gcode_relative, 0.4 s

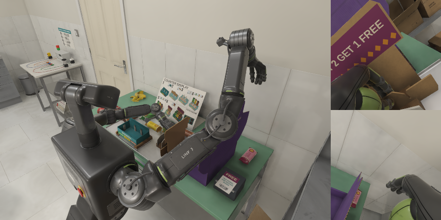R 601 -260 1381, 0 0 -100, 98 -19 0, 96, tips 15 -12 123, 21 106 124, 4 106 125, -13 107 122, -28 104 102. L 534 101 907, 0 -24 -97, -1 97 -24, 0, tips 15 -38 125, 24 -54 126, 6 -54 126, -10 -40 67, -21 -40 59. Base. Camera -154 -540 1732, 60 60 -54, 69 -72 -2

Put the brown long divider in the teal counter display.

T1 G91 G1 X0.3 Y0.3 Z-0.1
T2 G91 G1 X-0.7 Y0.9 Z22.2 A0.0 B0.0 C0.0 S0.0
T2 M100 (thumb) 0.9 -6.0 -2.5
T2 M100 (index) -1.5 2.9 -0.8
T2 M100 (middle) 0.2 6.5 -1.8
T2 M100 (ring) 0.1 0.2 -2.5
T2 M100 (little) -0.3 0.0 -2.9
